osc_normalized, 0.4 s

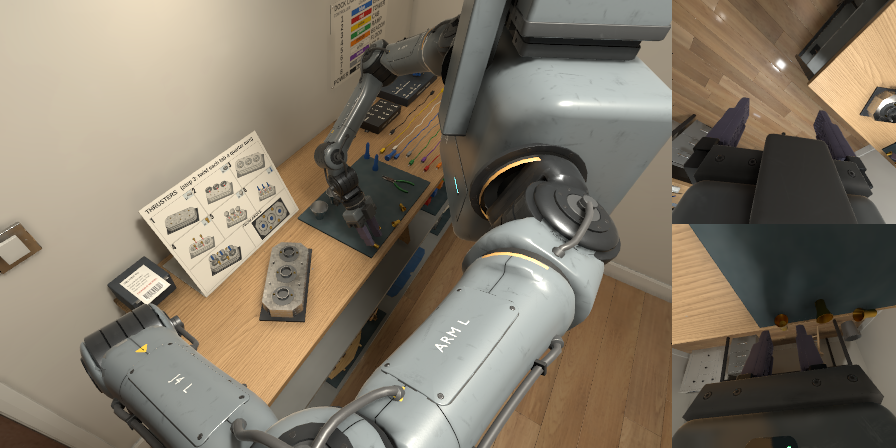R 187 -240 48, -47 28 -84, -50 -86 0, 34. L 481 374 269, 0 0 -100, 0 -100 0, 94. Base. Camera 249 529 951, 5 -67 -74, -100 -7 0

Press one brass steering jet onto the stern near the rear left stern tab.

[0.002, 0.001, -0.115, -0.002, 0.014, 0.000, 0.42, 0.000, 0.000, 0.000, 0.000, 0.000, 0.000, -1.00, 0.000, 0.000, 0.000]
